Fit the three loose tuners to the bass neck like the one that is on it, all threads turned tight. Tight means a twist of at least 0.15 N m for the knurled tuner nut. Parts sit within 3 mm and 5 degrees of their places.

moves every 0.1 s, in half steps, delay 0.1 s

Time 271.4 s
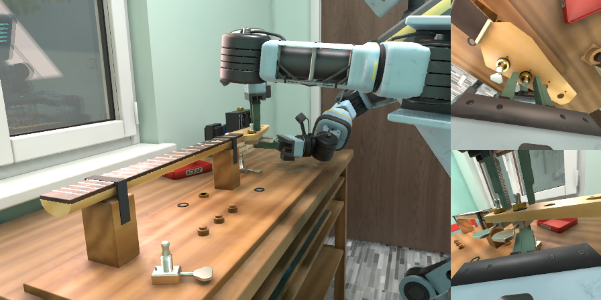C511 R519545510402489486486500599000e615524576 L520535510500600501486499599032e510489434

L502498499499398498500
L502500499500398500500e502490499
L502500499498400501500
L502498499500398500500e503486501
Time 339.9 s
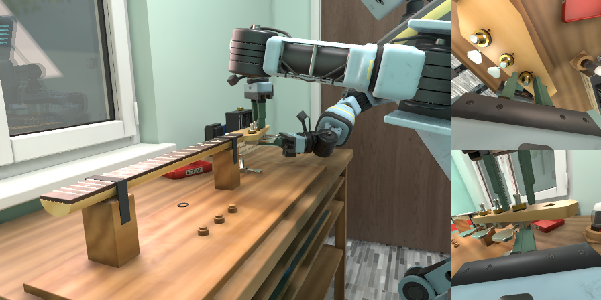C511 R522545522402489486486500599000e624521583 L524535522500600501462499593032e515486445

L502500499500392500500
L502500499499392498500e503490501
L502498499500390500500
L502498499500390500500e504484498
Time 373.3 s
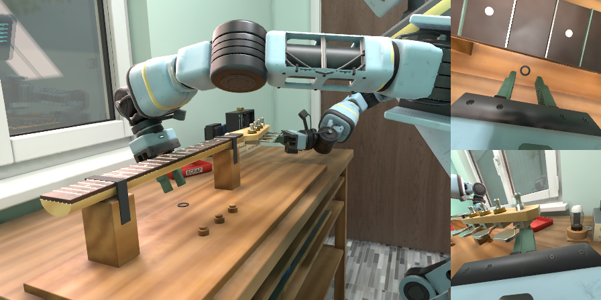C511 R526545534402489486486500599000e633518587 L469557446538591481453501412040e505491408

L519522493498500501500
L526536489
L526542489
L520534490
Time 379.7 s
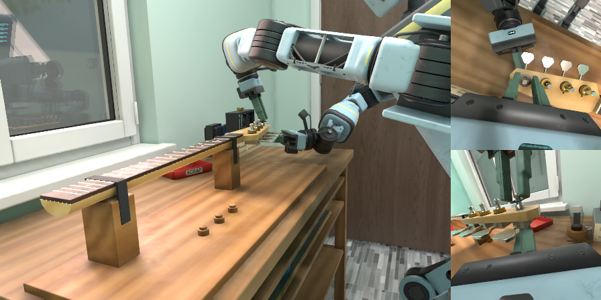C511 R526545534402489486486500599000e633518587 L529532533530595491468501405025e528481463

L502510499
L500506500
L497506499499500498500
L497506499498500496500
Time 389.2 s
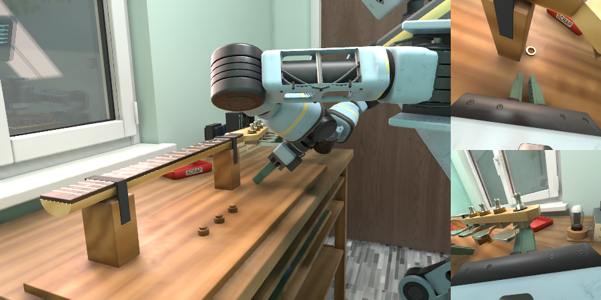C511 R526545534402489486486500599000e633518587 L517565478434571525535499594013e505499411

L516500478492494475500
L515500481493494477500
L515500481493494477500
L515502481493496477500
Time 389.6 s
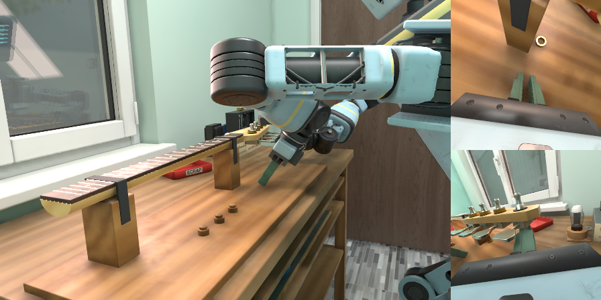C511 R526545534402489486486500599000e633518587 L520565474448584517530499595013e505497405

L512500485495498482500
L506498490497498490500
L503492496e502486499
L502486499e502482504
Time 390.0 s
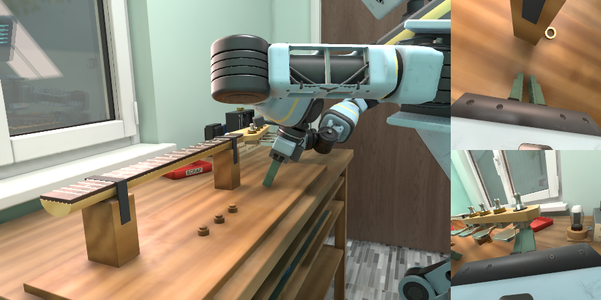C511 R526545534402489486486500599000e633518587 L522565471459590513528499596013e505496400

L502482499e502488499
L502482499
L502488499
hold
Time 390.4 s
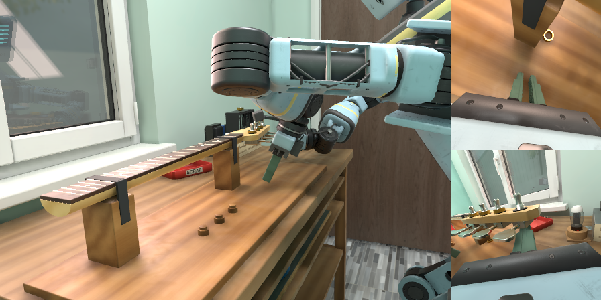C511 R526545534402489486486500599000e633518587 L522562471459590513528499596013e506493400

hold
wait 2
L496500505502502508500
L490502512504504516500
L487504518507504523500
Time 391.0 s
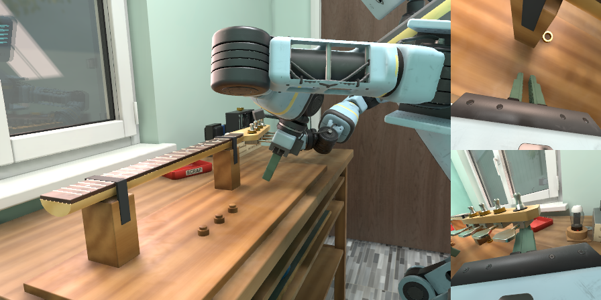C511 R526545534402489486486500599000e633518587 L522561471457589513528499596013e506493401

L484504522509506531500
L482504523510508533500
L482502523512508532500
L482502523512506532500
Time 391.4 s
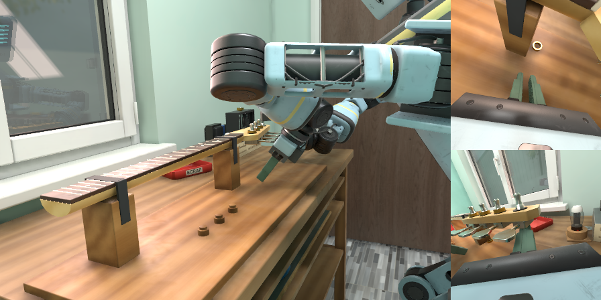C511 R526545534402489486486500599000e633518587 L518562476440577521533500594013e505496408

L482502523512508532500
L479500524514510531500
L476498523513512529500
L471494522512516528500
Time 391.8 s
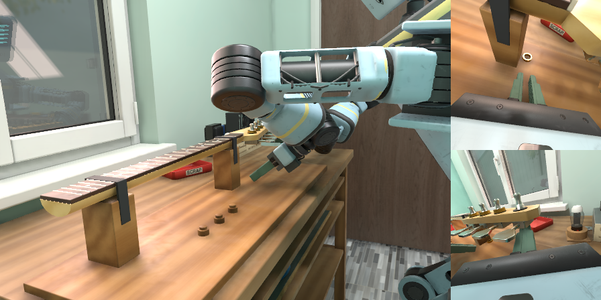C511 R526545534402489486486500599000e633518587 L514563481425559532539499592013e505500414

L470492520513516525500
L466492517508512516500e500514473
L466496517504506507500
L466500517
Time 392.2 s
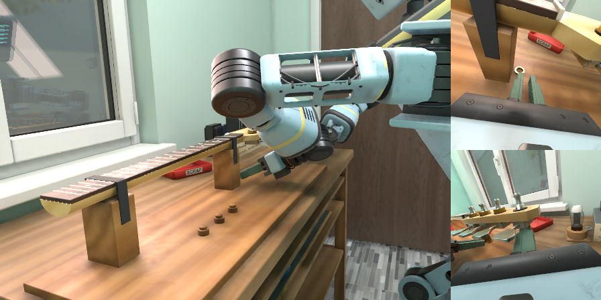C511 R526545534402489486486500599000e633518587 L507562486421542544548500588013e505502412

L472502515500502500500
L482506509
L493512504e499514494
L498512501e501524493
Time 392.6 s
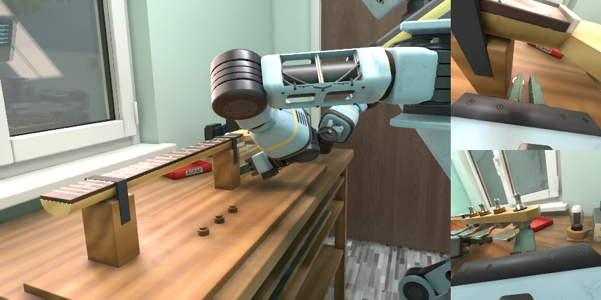C511 R526545534402489486486500599000e633518587 L501562489421541545549500587013e505502410

L498510501e500520491
Le501516493
L502506499
hold
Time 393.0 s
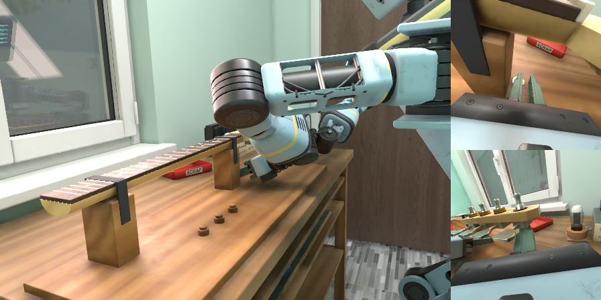C511 R526545534402489486486500599000e633518587 L500564489421541545549500587013e505507408

hold
hold
L507504496
L512504494
L523506488497498495500
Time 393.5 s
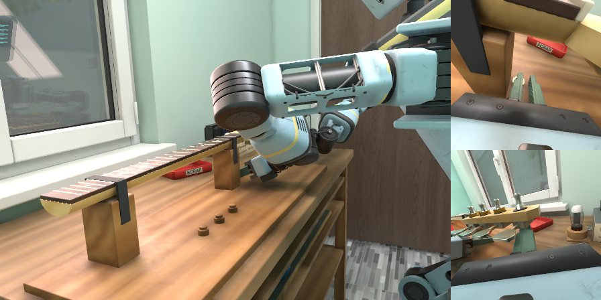C511 R526545534402489486486500599000e633518587 L500564489420541545549500587013e505507408

L530506485496496493500
L538508483496496493500
L539512480497496490500e501502515
L539514480496496488500e501506511
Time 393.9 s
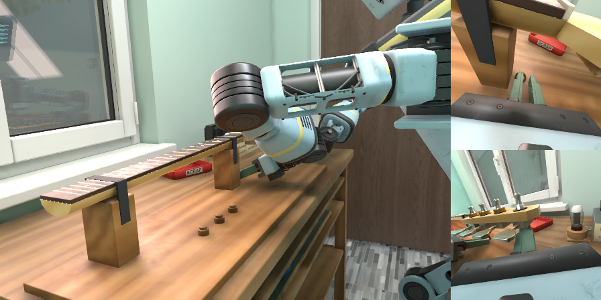C511 R526545534402489486486500599000e633518587 L505563487420542542546500589013e505508409

L530502485496496493500e502508508
L523500488497496495500e499502507
L516500492e501504506
hold
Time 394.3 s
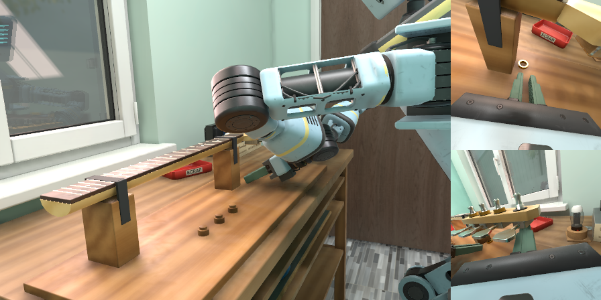C511 R526545534402489486486500599000e633518587 L511565483421547539544500590013e505509411

hold
hold
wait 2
L493496504501502502500
L482490509503502505500
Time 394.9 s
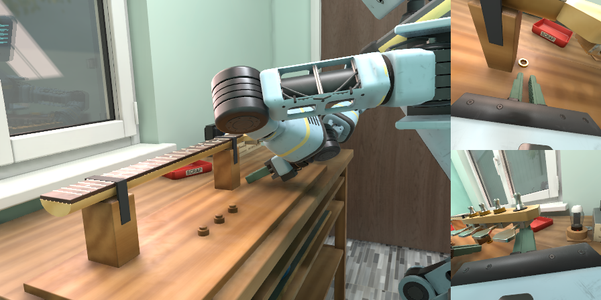C511 R526545534402489486486500599000e633518587 L512565483421548539544499590013e505509412

L475486513505504509500
L470486515505506509500
L468490516
L471496517502500504500
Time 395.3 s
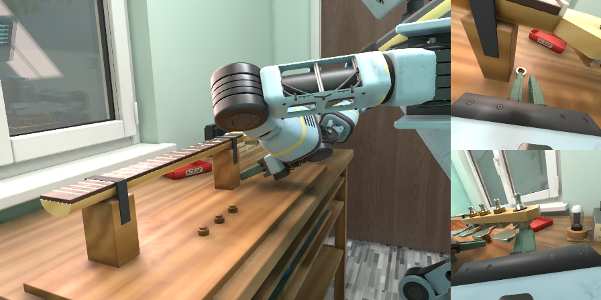C511 R526545534402489486486500599000e633518587 L507562486420542543547500588013e505507410

L478502514501500502500
L486508507
L492510502
L496510502
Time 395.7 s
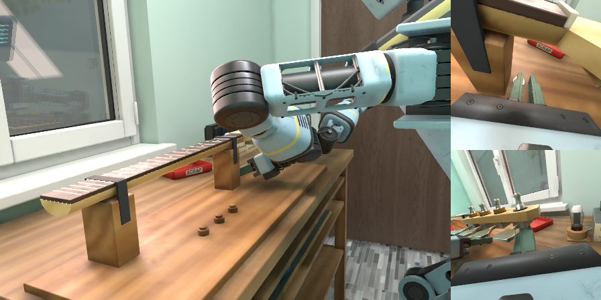C511 R526545534402489486486500599000e633518587 L501563489420541543547500588013e505507409

hold
hold
L503500501
L505500504
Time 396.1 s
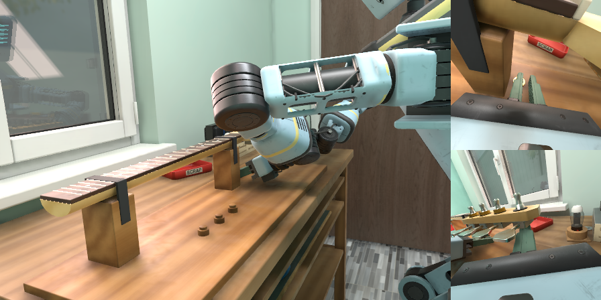C511 R526545534402489486486500599000e633518587 L501564489420541543547500588013e505508409

L507500510
L508502512
L509502513e501500520
L510504515e500496522
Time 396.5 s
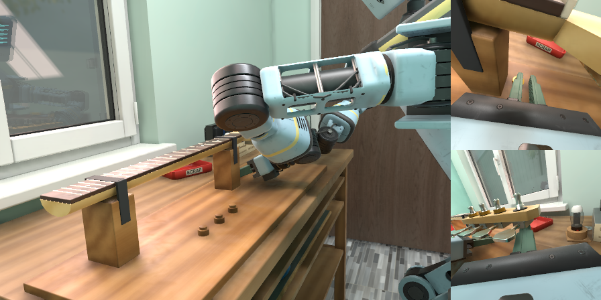C511 R526545534402489486486500599000e633518587 L501564491419541542546500589014e505508411

L509504513e501502515
L507504510e500502509
Le501502506
L505504506
